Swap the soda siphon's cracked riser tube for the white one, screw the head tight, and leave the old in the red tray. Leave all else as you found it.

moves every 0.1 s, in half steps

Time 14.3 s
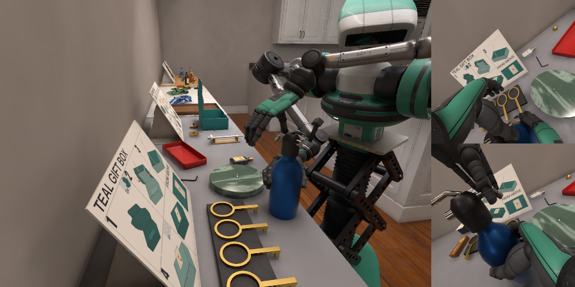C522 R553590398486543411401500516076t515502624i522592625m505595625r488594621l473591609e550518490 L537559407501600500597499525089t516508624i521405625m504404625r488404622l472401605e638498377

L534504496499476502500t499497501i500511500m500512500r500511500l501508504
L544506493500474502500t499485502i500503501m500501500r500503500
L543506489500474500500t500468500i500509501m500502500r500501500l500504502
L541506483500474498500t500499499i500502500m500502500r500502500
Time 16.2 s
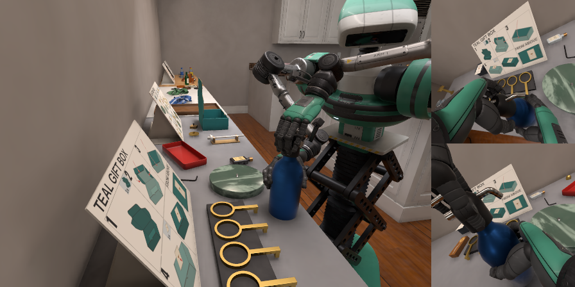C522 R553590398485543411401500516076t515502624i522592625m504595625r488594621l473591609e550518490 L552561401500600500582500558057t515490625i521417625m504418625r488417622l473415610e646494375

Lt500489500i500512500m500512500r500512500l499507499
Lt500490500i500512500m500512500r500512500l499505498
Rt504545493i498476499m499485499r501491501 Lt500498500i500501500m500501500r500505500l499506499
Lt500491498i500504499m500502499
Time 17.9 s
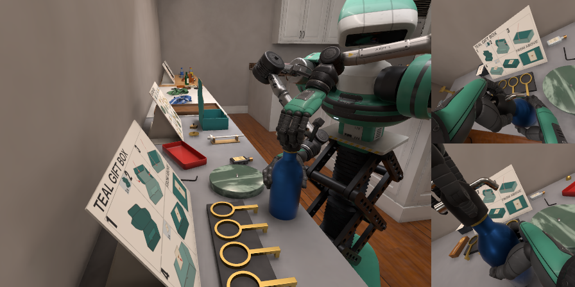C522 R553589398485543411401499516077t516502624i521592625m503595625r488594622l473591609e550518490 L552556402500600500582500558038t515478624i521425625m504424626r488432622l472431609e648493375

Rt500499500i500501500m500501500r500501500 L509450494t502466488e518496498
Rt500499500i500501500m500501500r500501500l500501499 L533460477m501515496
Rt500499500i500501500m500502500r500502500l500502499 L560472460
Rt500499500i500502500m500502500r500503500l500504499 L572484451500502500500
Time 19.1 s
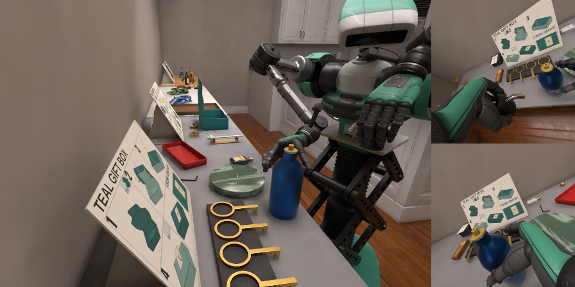C522 R555578408485542411401500516096t515487623i521606624m503606625r487607622l472604602e547508499 L590546376499600500583500556039t515479624i521426625m504425626r488432622l472431609e693516369

R501406522e502434549 L514498490
R496408509e505442546 Lt503466489i499521495
R498418507e506454542
R499448502e505470528
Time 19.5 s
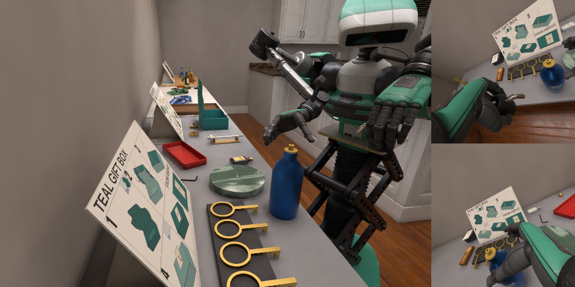C522 R554559412485543411401500516096t515487623i521606624m503606625r487607622l472604602e548496509 L592546375500600500583500556039t515479624i521426626m504425626r488432622l472431609e694518369

R500482500
hold
R500498500 Lt503468489m501514496
hold
Ri499499500m500494500r500498500
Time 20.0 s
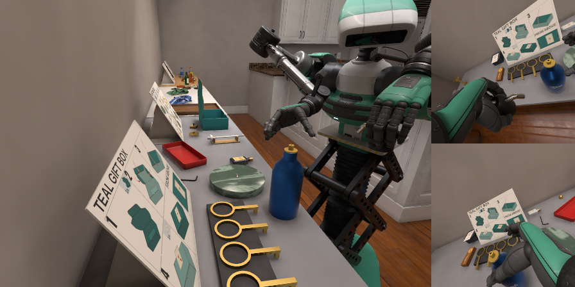C522 R555556412485543411401500516096t515487623i521606624m503606625r487607622l472604602e548494510 L592545375500600500583500556039t515479624i521426626m504425626r488432622l472431609e694518369

Ri498499500m501467494r500480501l500492504
Ri496500500m502445473r501448487l503463506
Ri496500500m502451457r502439457l507439486
Ri497500500m505475462r502461449l506448457
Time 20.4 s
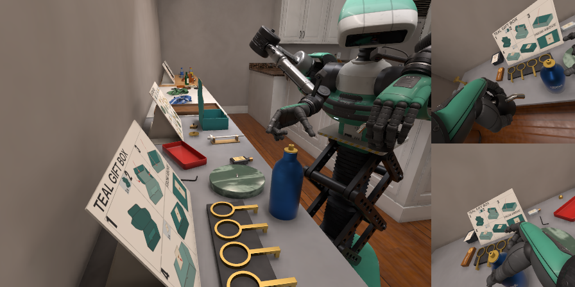C522 R555556412485543411401500516076t515487623i517606624m505550598r488552605l475562606e548495510 L592545375500600500583500556039t515479624i521426626m504425626r488432622l472431609e694518369

Rm502493481r502487466l504475456
Rm500499491l500498474
Rm500500495r500500498l500501494
R500500500t500503501i500497501r500501495l500501497
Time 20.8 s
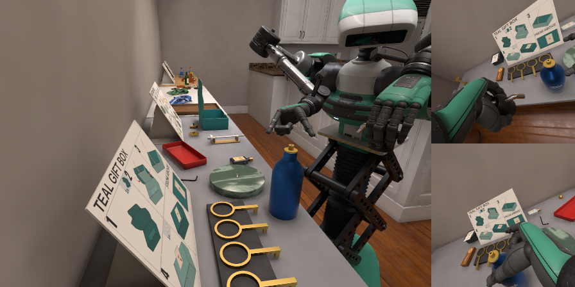C522 R555556412485543411401500516072t515487623i516606624m507544576r490539571l479539562e548495510 L592545375500600500583500556039t515479624i521426626m504425626r488432622l472431609e694518369

R499502496t499508502i499492502
R498504490t499511501i499489501
R499504488t500512501i500488501
R499506488t500510500i500489500
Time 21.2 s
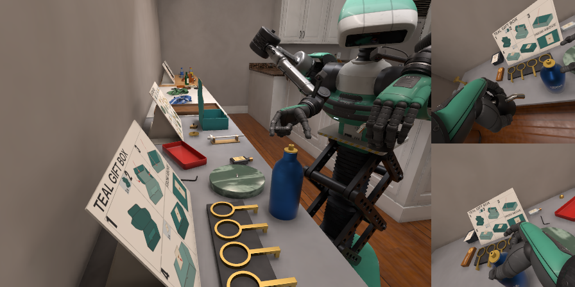C522 R554557410485543411401500516054t515499625i515593625m507544575r490540566l478539560e548495509 L592545375500600500583500556039t515479624i521426626m504425626r488432622l472431609e694518369

R499506488t500510500i500488500
R499506488t500510500i500489500
R499504488t500510500i500489500
R499504488t500509500i500488500
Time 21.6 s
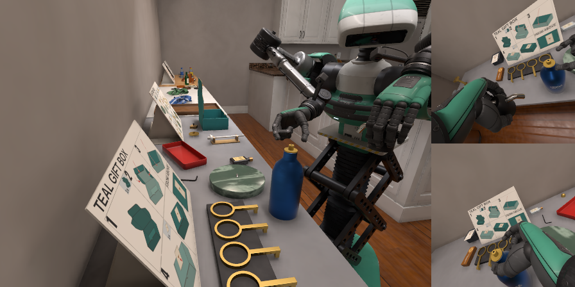C522 R554559407485543411401500516035t515512625i515579626m507544575r490540566l478539560e549497506 L592545375500600500583500556039t515479624i521426626m504425626r488432622l472431609e694518369

R500504490t500509500i500495500
R500504490t500508500i500494500
R497504488t500500499i500495499l500500499
R497506488t501504499i501490498m500500498r500500498l500500498
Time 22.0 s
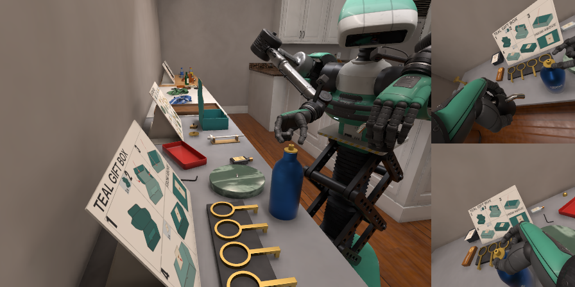C522 R554560405485543411401500516021t515520625i515570625m507544575r490540566l478539560e549498504 L592545375500600500583500556039t515479624i521426626m504425626r488432622l472431609e694518369

R500506490t500504500i500499500m499500500r500500499l501500500 Lt504468489
R499504488t500505500i500498500m499500500l501500500
R499504488t500501500i500504501m500500501r500500501
R500504490t500501500i500502500
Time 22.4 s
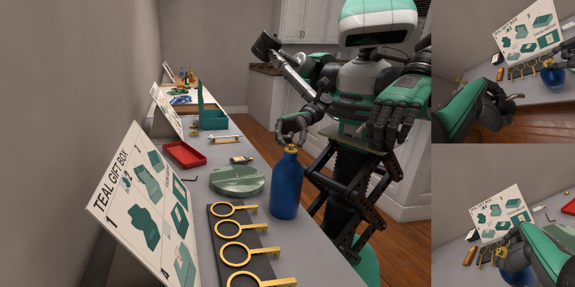C522 R553561402485543411401500516016t515524624i516567625m506544574r490540566l479539559e549499502 L592545375500600500583500556039t516479624i521426626m504425626r488432622l472431609e694518369

R499502494
Ri499501500
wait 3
Rt500503500i500498500
R500500500t500505500i500495500
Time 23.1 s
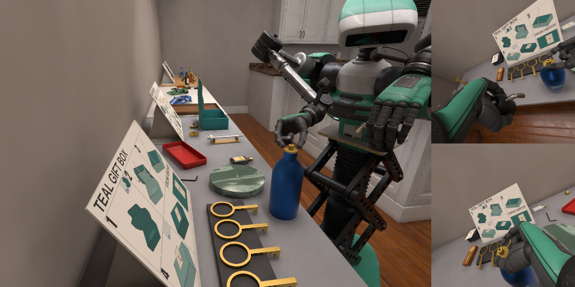C522 R553561401485543411401500516016t515525624i515569625m506544574r490540566l479539559e549499501 L592545375500600500583500556039t516479624i521426626m504425626r488432622l472431609e694518369

Rt500505500
Rt500504500i500495500
Rt500504500i501495500
Rt500504500i501495500
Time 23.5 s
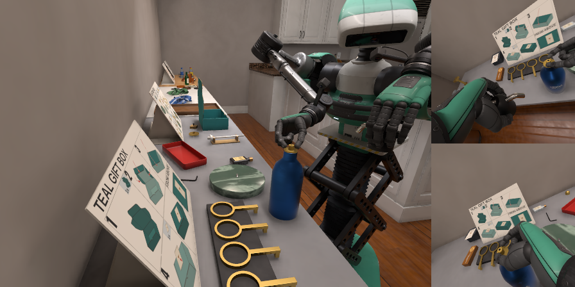C522 R553561401485543411401500516007t515531624i515563625m506544574r490540566l479539559e549500501 L592545375500600500583500556039t516479624i521426626m504425626r488432622l472431609e694518369

Rt500504500i501495500
Rt499504500i500495500
Rt500501499i500499499
Rt500506498i500494498m500500499r500500499 Lt502468490i500521494
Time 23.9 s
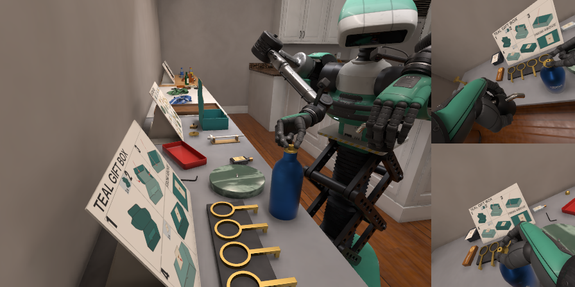C522 R553561401485542411401500516003t515533625i516559626m506544574r490540566l479539559e549500501 L592545375500600500583500556039t516479624i521426626m504425626r488432622l472431609e694518369

Rt501512496i502489496m500500497r500500497l500500498
Rt501515495i502487495
Rm500500497r500500497l501500497
Ri502487496m500500497r500500497
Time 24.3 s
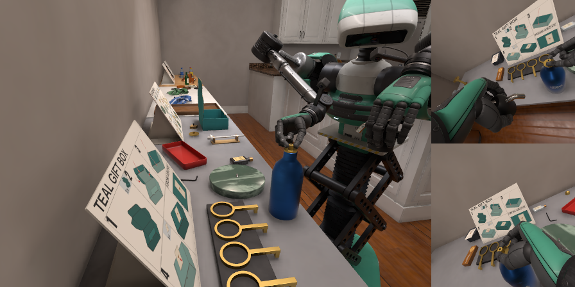C522 R553561401485543411401500516001t515535624i516558625m506544571r490540563l479539557e549500501 L592546375500600500583500556039t515479624i522426625m504425626r488432622l472431609e694518369

Rm500500497r500500497l501501498
Rm500500497r500500497l500500498
hold
Ri502487495m500500497r500501497l500500498
hold
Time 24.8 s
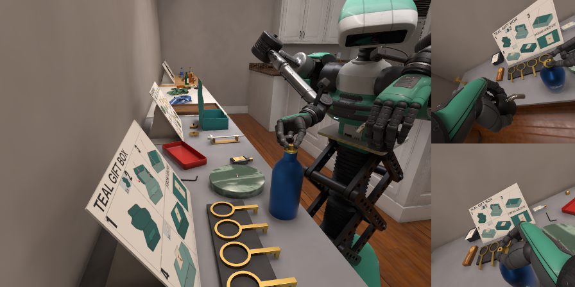C522 R553561401485543411401500516001t515535624i516558625m507544566r490540558l479539553e549500501 L592545375500600500583500556039t515479624i522426625m504425626r488432622l472431609e694518369

Rm500500497l500501498
hold
Rm500501497r499501499l500501499
hold
R502498500
R502486500t502514496r500501499l500501499
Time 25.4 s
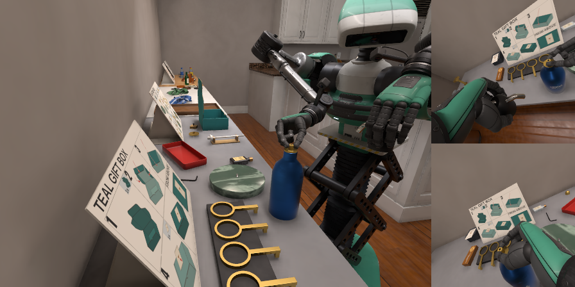C522 R553561401485543411401500516002t515535624i516558625m507545563r490542557l478541552e549500501 L592546375500600500583500556039t515479624i522426625m504425626r488432622l472431609e694518369

R500468500
R500442502
R500418502e510456531
R500406502e513450536
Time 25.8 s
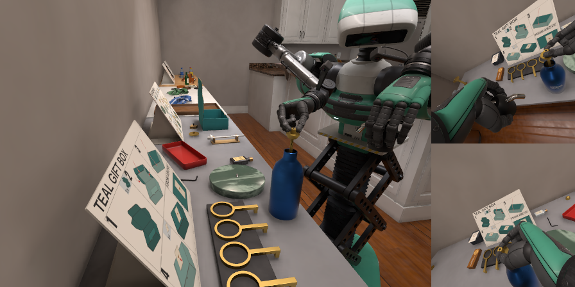C522 R553547401485543411401500516002t515535624i516558625m507545563r490542556l478542551e550494506 L592545375500600500583500556039t515479624i522426625m504425626r488432622l472431609e694518369

R500402500e513456536
R502404500e513462536
R500404500e515464533
R500404500e514468532
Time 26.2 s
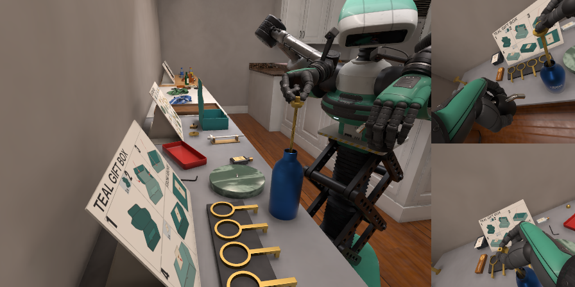C522 R553527401485543411401500516002t515535624i516558625m507545563r490542556l478542551e554485513 L592546375500600500583500556039t515479624i522426625m504425626r488432622l472431609e694518369

R497404505498498500500e513472534
R479416522e504480550
R457434544502500500500
R426480574511496503500
